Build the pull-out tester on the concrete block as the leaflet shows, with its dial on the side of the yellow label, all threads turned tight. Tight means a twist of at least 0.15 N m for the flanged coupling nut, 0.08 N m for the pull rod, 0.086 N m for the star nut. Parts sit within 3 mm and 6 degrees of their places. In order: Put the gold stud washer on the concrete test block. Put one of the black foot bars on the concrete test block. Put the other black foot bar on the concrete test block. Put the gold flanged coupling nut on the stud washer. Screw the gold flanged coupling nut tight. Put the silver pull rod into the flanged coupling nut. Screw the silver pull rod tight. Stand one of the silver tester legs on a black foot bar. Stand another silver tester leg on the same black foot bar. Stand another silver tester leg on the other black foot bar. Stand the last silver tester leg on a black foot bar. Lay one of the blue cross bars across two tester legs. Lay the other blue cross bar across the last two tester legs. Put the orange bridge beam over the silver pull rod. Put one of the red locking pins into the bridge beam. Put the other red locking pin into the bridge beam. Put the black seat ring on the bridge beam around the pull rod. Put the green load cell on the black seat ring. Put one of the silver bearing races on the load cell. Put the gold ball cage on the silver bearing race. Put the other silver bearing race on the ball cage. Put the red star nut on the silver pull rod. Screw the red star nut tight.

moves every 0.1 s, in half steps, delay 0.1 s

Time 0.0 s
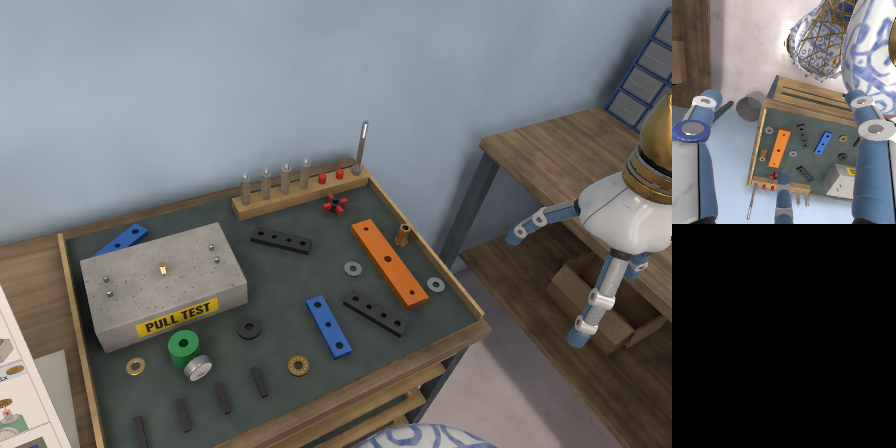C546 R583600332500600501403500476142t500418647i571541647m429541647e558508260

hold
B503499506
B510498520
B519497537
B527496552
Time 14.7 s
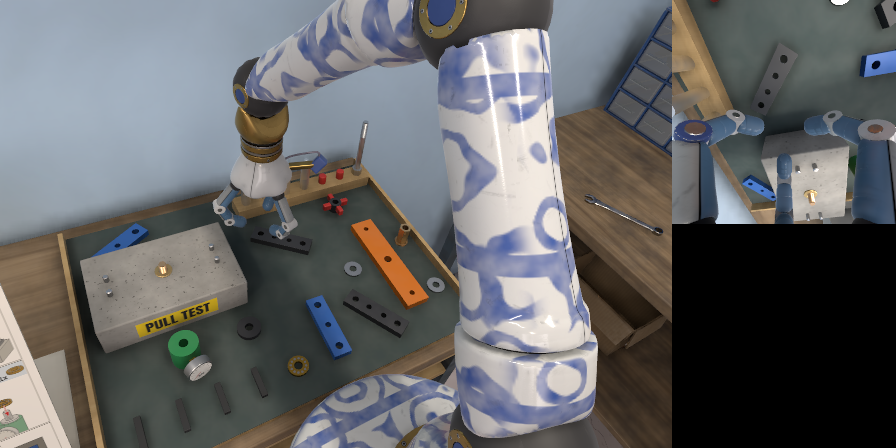C546 R486643384499600500480500402048t500468633i528516633m472517634e531531336

R530552524501494498500
R516540513
R507522504
hold
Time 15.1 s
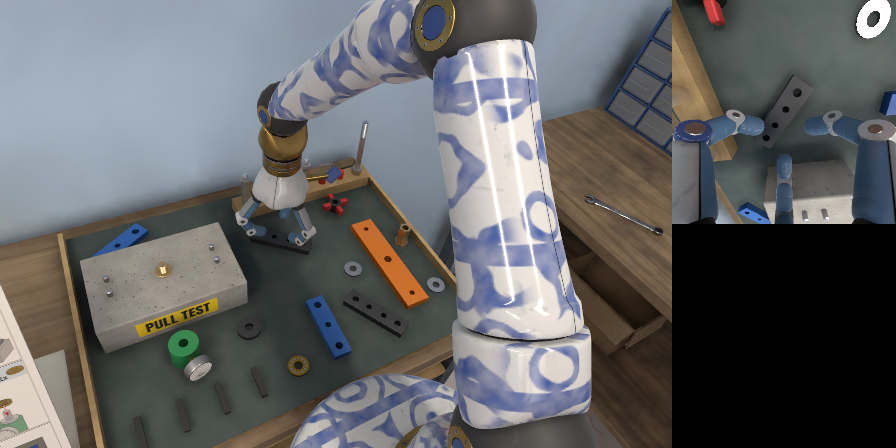C546 R492654389500600500484500401048t500468633i528516633m472517634e533538342

hold
hold
R502518501500502500500
R503534499500504500500
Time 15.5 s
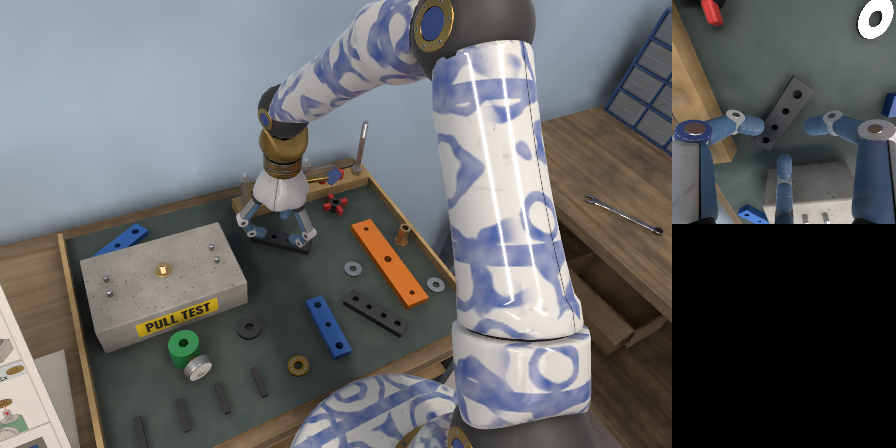C546 R492655388500600500483500401048t500468633i528516633m472517634e532538343

R503540499500504500500
R500532500
R500526500
R500518500
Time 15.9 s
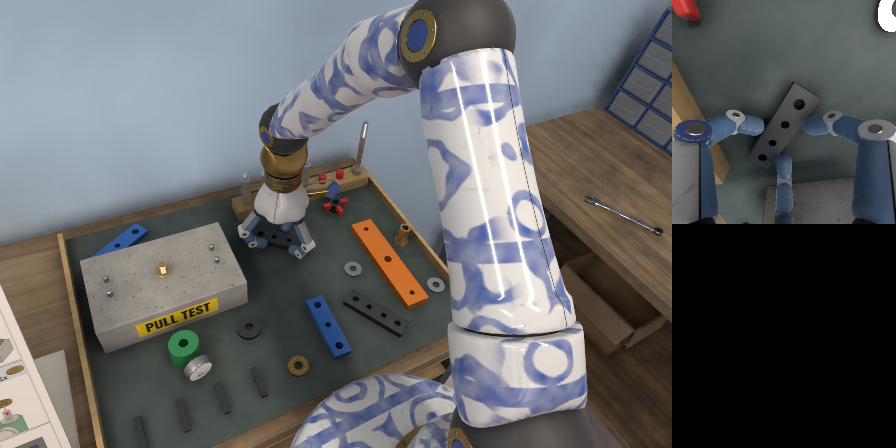C546 R493662388500600500481500402048t500468633i528516633m472517634e531542346

hold
hold
Rt500502500i498499500m502498500
Rt500508500i493496500m507496500
R500502500t500502501i497499500m502498500
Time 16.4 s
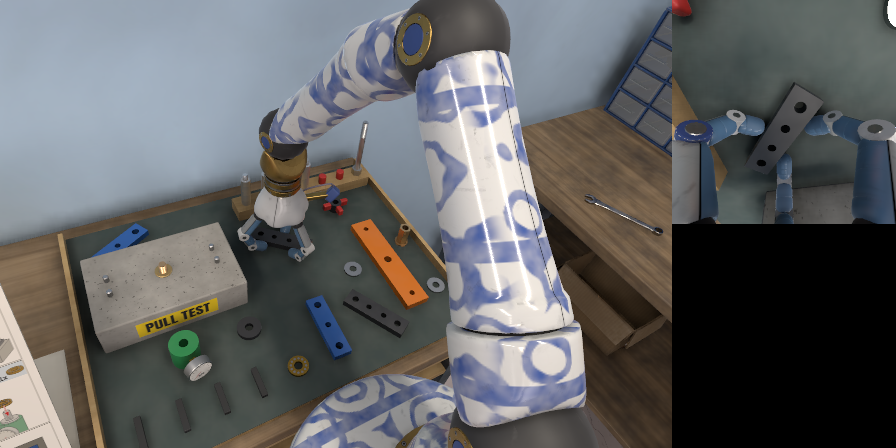C546 R493663388500600500481500402046t500469633i527516633m473516633e531543346

Rt500503498i494497497m505497497
Rt500506495i490494493m509494493
Rt500509494i488492492m512492492
R502500501i492493495m509493495
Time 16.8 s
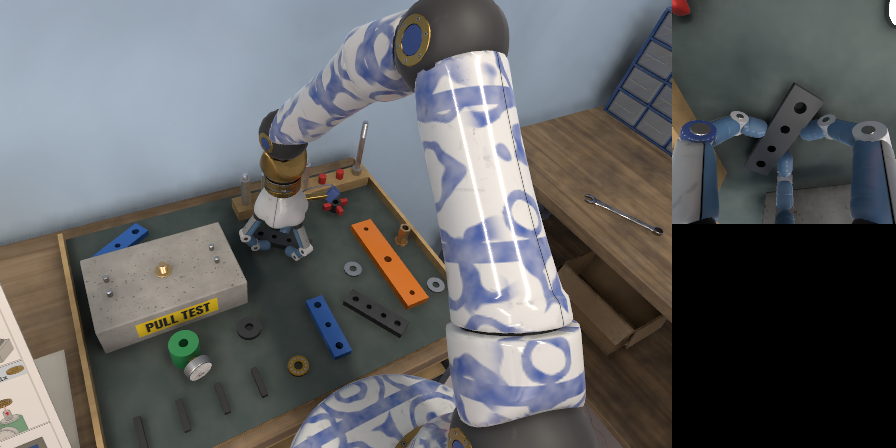C546 R493664388500600500481500402034t500472632i519514629m481514629e531543346

R502500501t500513495i493491496m508491496
R500502500i495491497m505491497
Rt500512495i495490497
Ri496490497m504490497
hold
hold
Ri497489496m503489496
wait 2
R502498501t500513494i498489497m502489497
R500492500
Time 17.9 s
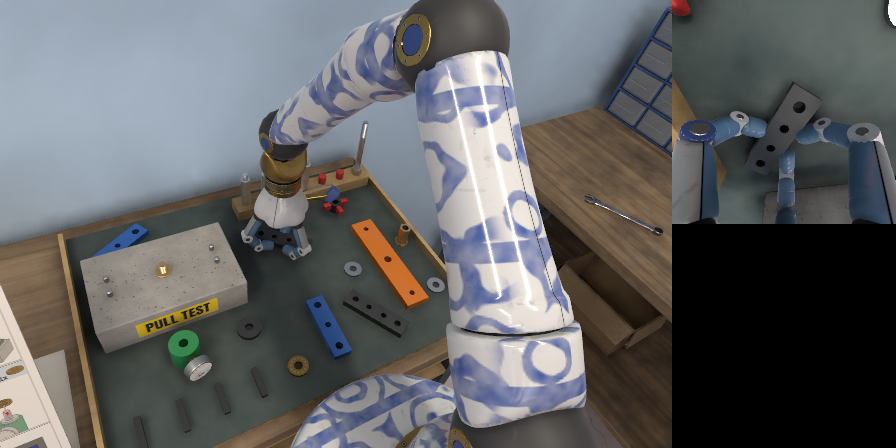C546 R493664388500600500481500402030t500472632i516513630m484513630e531543346

R498476499
R492458493500504500500t500513492i499488496m501489496
R481438485500518500500
R466426474500532500500i500488496m500488496
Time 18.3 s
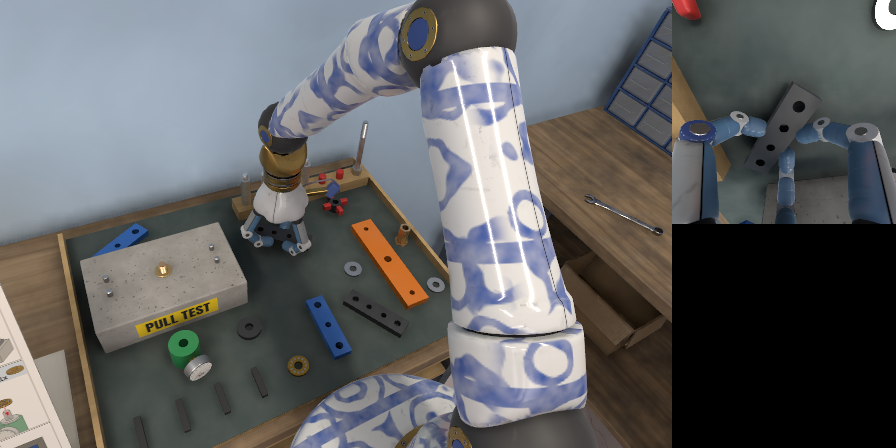C546 R492659388500600500480500402030t500471633i516513631m484513631e531540344

R452428462500546500500
R443440454500558500500
R440456451498564499500
R439470450498564499500
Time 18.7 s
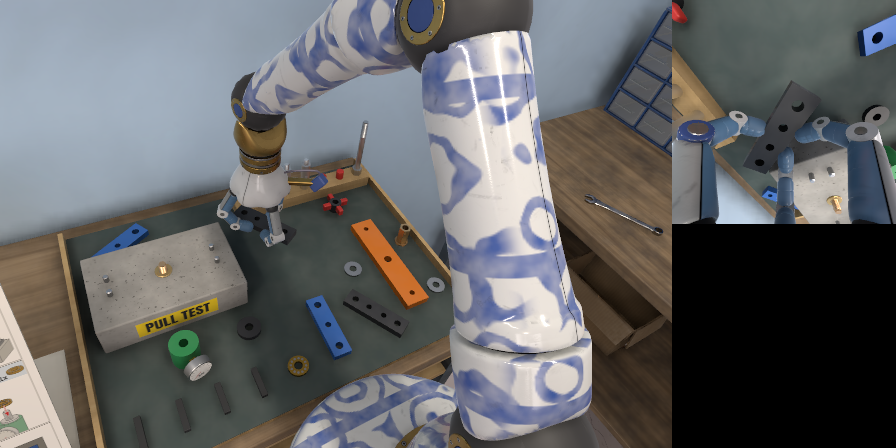C546 R481644379500600501445500417030t500470633i517512631m484512631e525530332

R440484452500562500500
R444494457500554500500
R456504464500538500500
R469510474500520500500
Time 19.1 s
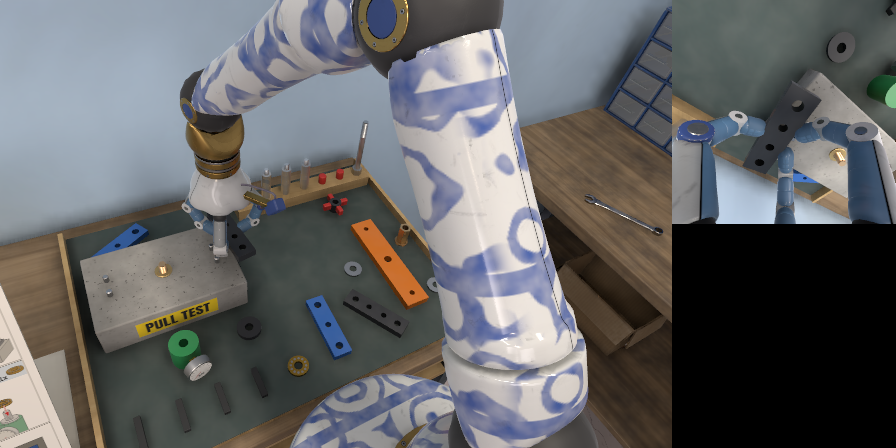C546 R470641370500600501417500444030t500470633i517512631m484512631e519529327

R484508487500508500500i500489497m499489497
hold
R500498500t500514494i492493494m507493494
hold
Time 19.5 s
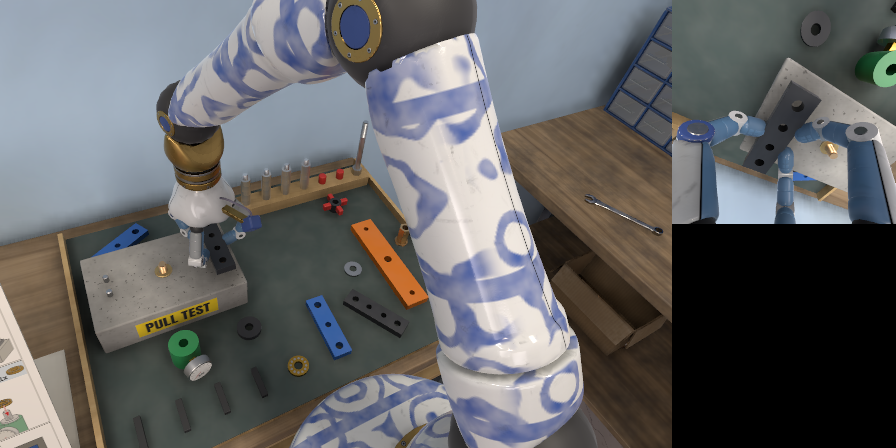C546 R466643367500600500412500452030t500470633i517512631m484512631e515530326

hold
R500502500497498501500
R498506499496498503500
R497508498
